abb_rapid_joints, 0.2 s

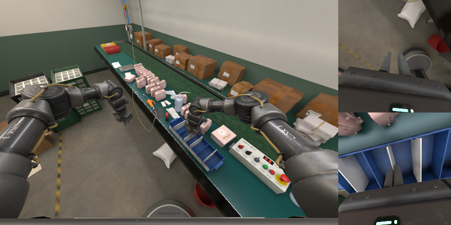R joints 80 12 -116 68 -60 1 24, 573 -152 56, 0 1 -100, -81 -58 0, 2. L joints 86 27 -109 68 -69 4 110, 611 288 135, 1 0 -100, -38 -93 0, 20. Torso joints 798. Base. Head 0 46. Camera 131 0 745, 70 0 -72, 0 -100 0
T_ROB_R: MoveAbsJ [80.3,11.6,-116.3,68.2,-60.0,1.2,23.6], vmax, fine, tool0;
T_ROB_R: g_MoveTo 2.0;
T_ROB_L: MoveAbsJ [85.9,26.6,-108.5,67.6,-69.4,4.0,110.2], vmax, fine, tool0;
T_ROB_L: g_MoveTo 19.7;
Set_torso [798.1];
Set_base [0.0,0.0,0.0];
Set_head [0.0,45.8];

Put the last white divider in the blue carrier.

T_ROB_R: MoveAbsJ [80.3,11.6,-116.3,68.1,-60.0,1.3,23.6], vmax, fine, tool0;
T_ROB_R: g_MoveTo 20.0;
